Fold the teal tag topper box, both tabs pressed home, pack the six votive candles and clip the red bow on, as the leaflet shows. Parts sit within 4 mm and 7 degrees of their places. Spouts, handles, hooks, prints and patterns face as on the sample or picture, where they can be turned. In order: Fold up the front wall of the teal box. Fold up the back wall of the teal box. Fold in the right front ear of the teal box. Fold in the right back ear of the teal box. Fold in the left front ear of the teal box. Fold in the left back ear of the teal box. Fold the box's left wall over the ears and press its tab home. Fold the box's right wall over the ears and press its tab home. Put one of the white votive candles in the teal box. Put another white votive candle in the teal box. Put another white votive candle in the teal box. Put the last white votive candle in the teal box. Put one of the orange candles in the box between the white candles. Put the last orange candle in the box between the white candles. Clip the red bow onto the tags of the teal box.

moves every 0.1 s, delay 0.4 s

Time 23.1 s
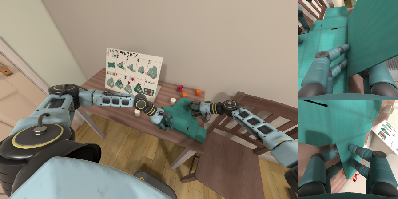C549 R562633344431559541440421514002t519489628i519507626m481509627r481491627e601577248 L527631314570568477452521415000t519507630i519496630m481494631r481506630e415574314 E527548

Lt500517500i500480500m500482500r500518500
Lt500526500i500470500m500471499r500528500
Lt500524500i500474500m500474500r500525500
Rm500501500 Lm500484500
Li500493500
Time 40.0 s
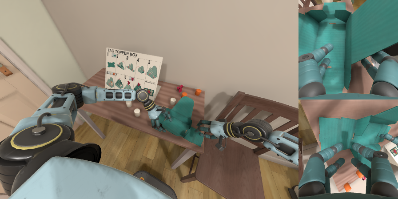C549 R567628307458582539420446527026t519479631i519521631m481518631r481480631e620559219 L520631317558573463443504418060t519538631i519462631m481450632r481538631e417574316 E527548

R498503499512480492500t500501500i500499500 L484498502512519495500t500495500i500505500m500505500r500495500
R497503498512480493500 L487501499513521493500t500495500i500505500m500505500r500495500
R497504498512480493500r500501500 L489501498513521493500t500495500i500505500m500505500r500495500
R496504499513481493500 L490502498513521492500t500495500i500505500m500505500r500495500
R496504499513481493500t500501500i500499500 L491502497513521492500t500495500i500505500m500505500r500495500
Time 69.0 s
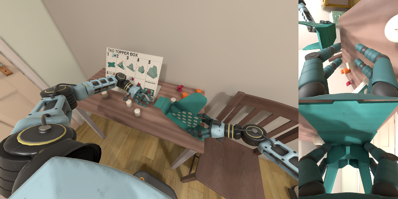C549 R558622311424547545449500414069t519456633i519541633m481551632r481448632e618576215 L496619348578542454464591521027t519522631i519478631m481478631r481522631e411574312 E527548

hold
Ri500494500 L500499499
Rt500498500i500498500m500488500r500513501
Rt500495500i500502500m500492500r500509501
Rt500494500i500505500m500495501r500506501
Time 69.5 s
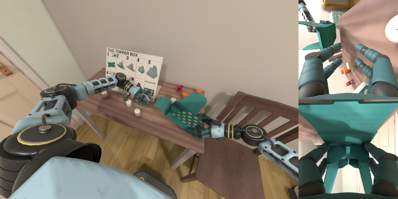C549 R557622311424547545449500414069t519456632i519541633m481551632r481448631e618576215 L496619347578542454464591522027t519522631i519478631m481478631r481522631e411574312 E527548

Rt500493499i500508499m500498500r500504500 L506500496501500500500
Rt500498500i500503500m500494501r500507501 L518500490502500502500
Rt500504500i500495500m500487501r500513501 L528500485e506499504
R500499498t500508501i500489500m500482501r500518501 L532500482502500502500
R500500498i500489500 L528500483501500500500
R499501499499500499500i500493500r500517501 L519499487500500499500
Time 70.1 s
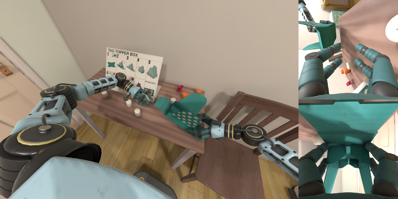C549 R557622311424547545449500414077t519451632i519545633m481552632r481448631e618576215 L496619347578542454464591522027t519522631i519478631m481478631r481522631e411574312 E527548

R499503499498500497500t500499500i500498500m500488501r500513501 L511499491
R498506499497500494500t500496500i500501500m500491501r500510501 L505500495
R498510499495500492500t500494500i500504500m500494501r500507501 L504502496501500501500
R498513500494500490500i500505500m500495501r500506501 L504506496502500504500
R498515500493500489500t500499500i500501500m500491501r500510501 L505510495504500506500
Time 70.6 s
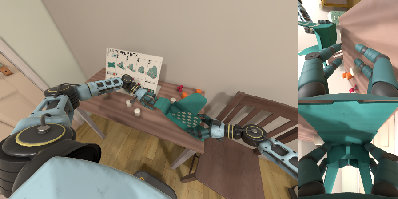C549 R557623311424547545449500414068t519457633i519541633m481551632r481448632e617576215 L507619342577544455462590523027t519522631i519478631m481478631r481522631e413575313 E527548

R498515501493500488500t500505500i500493500m500484501r500516501 L507513494505500508500
R497515500493500488500t500507500i500490500m500482501r500518501 L508516493506500510500
R497516500493500488500e498488520 L510518492506500511500
R496515500493500489500t500502500i500496500m500483501r500517501 L510518492507500513500
R497514501494500490500t500493498i500512498m500497499r500503499 L509514493508500514500
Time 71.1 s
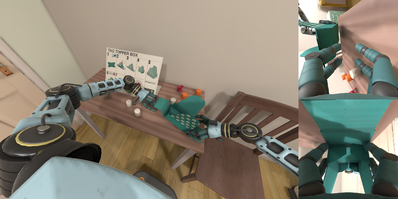C549 R557627311430557542449500414077t519452633i519545633m481552632r481448632e618573218 L509621340576547455460588525027t519522631i519478631m481478631r481522631e414575314 E527548

R497511501495500491500 L507509494509500516500
Rm500496499 L504504496508500512500
Rt500498500r500505500
Rm500494500
R500500499i500501500m500493500r500506500
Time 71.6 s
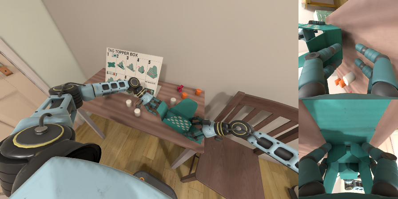C549 R556634312440572535449499414070t519454632i519541632m481552631r481448631e617569226 L513629338566563460445577532027t519522631i519478631m481478631r481522631e416574316 E527548

Rr500507501
Rm500492501r500508501
hold
Rm500491501r500509501 L499500499499500498500
L499501500497500495500
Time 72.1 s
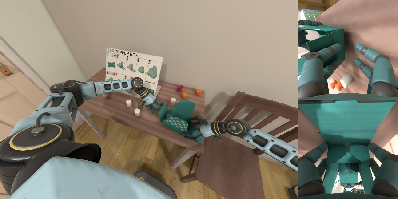C549 R555635312443575534449500414081t519451631i519548631m481552630r481448630e616568227 L513630337561571464439571536027t519522631i519478631m481478631r481522631e417573316 E527548

R500499499m500490502r500510502 L498501500496500493500
Rm500489502 L498501500495500491500
Rr500511502 L498501500496500493500
Rm500488501 L499500500
R499501499499500500500m500488501r500512501 L501499499502500503500
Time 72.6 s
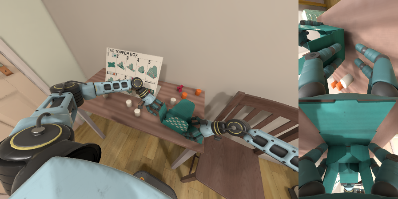C549 R556635312443575534449500414082t519451631i519549631m481552630r481448630e616568227 L513630337563569463441573535027t519522631i519478631m481478631r481522631e417573316 E527548

R499502499499500499500 L502497497505500509500
R499503499m500487501r500513501 L503497497506500510500
R499502499499500499500 Lm500499501
Rm500486501r500514501 L501498499
hold
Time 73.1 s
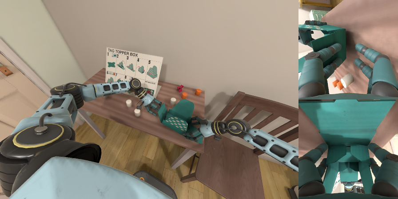C549 R556635312443575533449499414082t519451631i519549631m481552631r481448631e617568227 L513630337566564461445577533027t519522631i519478631m481478631r481522631e417575315 E527548

Rm500485501r500515500
hold
Rm500484501r500516500
R499500499499500498500 L496499500501500501500
R499500499498500496500m500483501r500516501 L491499502501499502500
R498501500497500495500r500517501 L490498502502499502500
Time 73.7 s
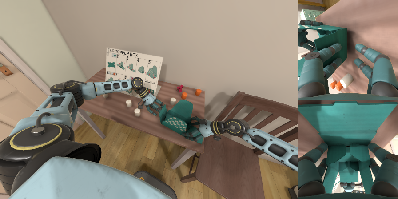C549 R555636312444576533449499414082t519451631i519549631m481552631r481448631e616568228 L513630337561571464439571536027t519522631i519478631m481478631r481522631e417573316 E527548

R498501500496500494500m500482501 L493495501502499502500
R499500500497500495500 L497495500501500502500m500499499
Rm500481501r500518501 L499496500
hold
Rr500519501
